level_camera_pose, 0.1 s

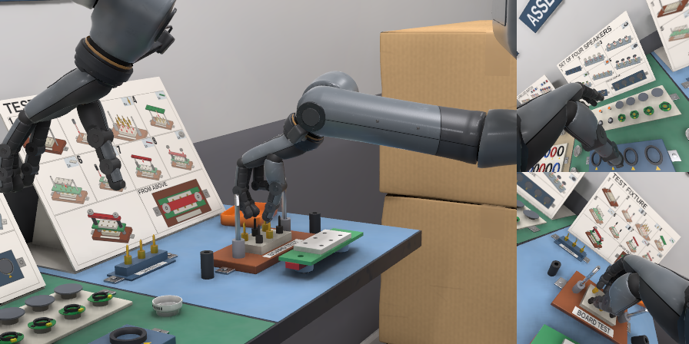R -7 336 1309, -8 100 4, -84 -9 54, 14, tips 17 32 124, 25 62 124, 6 62 125, -13 40 67. L -227 203 962, 0 100 0, 98 0 -22, 96, tips 17 13 122, 29 -106 123, 6 -107 125, -18 -107 121. Camera 419, -1 20 98, 100 3 0
R498584577492600504416491554014t500500500i500500500m500500500r500500500 L443551491500600500598500478096t500500500i500500500m500500500r500500500

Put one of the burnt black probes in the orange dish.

R498585577492600505416491554014m500499500 L443551490500600500598500478096
